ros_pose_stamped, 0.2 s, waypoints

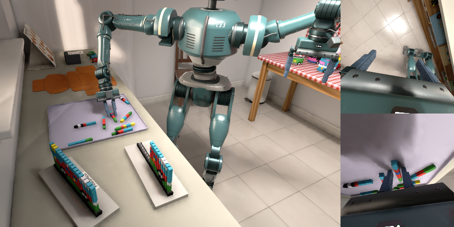R 324 -398 19, 35 36 -87, -73 69 0, 24. L 348 391 361, 0 0 -100, 0 -100 0, 110. Base. Camera 1187 164 628, -82 -24 -51, -31 95 4
right_pose: {position: {x: 0.3242, y: -0.3977, z: 0.0195}, orientation: {x: -0.384, y: 0.886, z: 0.102, w: 0.239}}
right_gripper: {position: 0.0243}
left_pose: {position: {x: 0.3482, y: 0.3911, z: 0.3611}, orientation: {x: 1.000, y: 0.000, z: 0.000, w: 0.000}}
left_gripper: {position: 0.1100}
base: {forward: 0.0000, left: 0.0000, turn_left: 0.000}

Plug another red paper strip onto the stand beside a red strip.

right_pose: {position: {x: 0.3236, y: -0.3975, z: 0.0203}, orientation: {x: -0.378, y: 0.888, z: 0.100, w: 0.242}}
right_gripper: {position: 0.0093}
base: {forward: -0.0002, left: 0.0001, turn_left: 0.000}
